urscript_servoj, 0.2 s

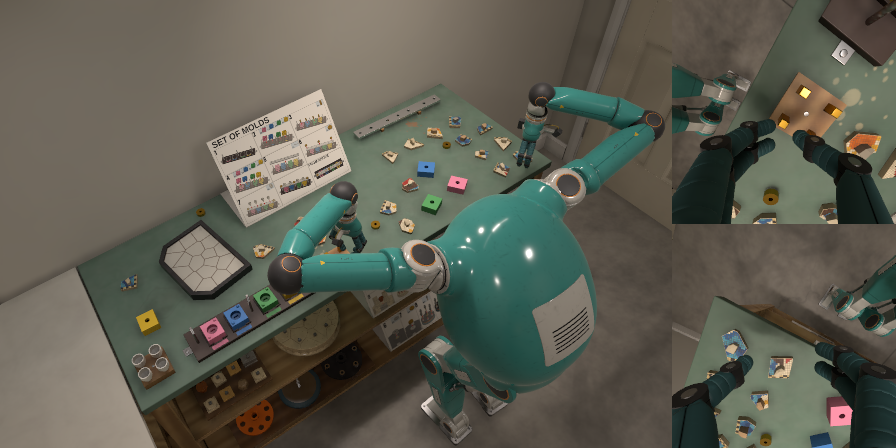R joints -38 91 86 134 -69 99 100, 287 -390 108, 0 -1 -100, -51 86 0, 67, tips 0 -43 145, 12 42 147, -12 42 147. L joints 130 101 -90 140 -74 83 94, 353 266 66, 0 0 -100, 87 48 0, 18, tips 0 18 145, 12 -17 147, -12 -17 147. Torso joints 353. Base. Camera -494 777 1354, 56 -32 -76, -56 -82 -7
servoj([-0.6634, 1.5967, 1.5078, 2.3369, -1.2035, 1.7300, 1.7524]) # right
rq_move(119) # right
set_thumb([0.000, -0.043, 0.145]) # right
set_index([0.012, 0.042, 0.147]) # right
set_middle([-0.012, 0.042, 0.147]) # right
servoj([2.2694, 1.7579, -1.5787, 2.4459, -1.2949, 1.4402, 1.6467]) # left
rq_move(219) # left
set_thumb([0.000, 0.018, 0.145]) # left
set_index([0.012, -0.017, 0.147]) # left
set_middle([-0.012, -0.017, 0.147]) # left
set_torso([0.353])
set_base([0.000, 0.000, 0.0000])

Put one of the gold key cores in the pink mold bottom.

rq_move(117) # right
servoj([2.2664, 1.7598, -1.5778, 2.4453, -1.2943, 1.4371, 1.6434]) # left
rq_move(217) # left
set_thumb([0.000, 0.018, 0.146]) # left
